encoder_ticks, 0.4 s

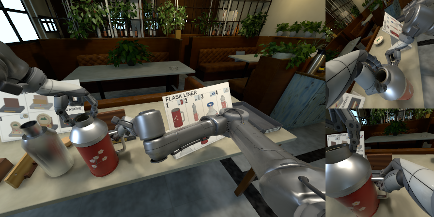R joints 67 39 -69 136 27 -80 128, 534 78 142, 7 64 -77, 100 -10 1, 0, tips 19 53 132, 27 58 137, 6 45 130, -11 46 60. L joints 133 79 -115 132 110 -37 19, 526 157 266, -1 0 -100, -62 79 1, 47, tips 13 -18 134, 26 -83 135, 6 -81 135, -11 -47 60. Torso joints 621. Base. Camera 141 -21 519, 81 -21 -55, -25 -97 0
2809,2494,1261,3591,2356,1136,3499,0,19,53,132,27,58,137,6,45,130,-11,46,60,3563,2949,740,3547,3297,1627,2262,47,13,-18,134,26,-83,135,6,-81,135,-11,-47,60,621,0,0,2048

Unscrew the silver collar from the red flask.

2810,2495,1262,3592,2361,1134,3501,0,31,79,117,20,33,126,5,37,125,-11,46,61,3647,2880,650,3652,2928,1457,3055,33,15,-51,125,24,-65,132,6,-65,130,-11,-46,61,621,0,0,2048
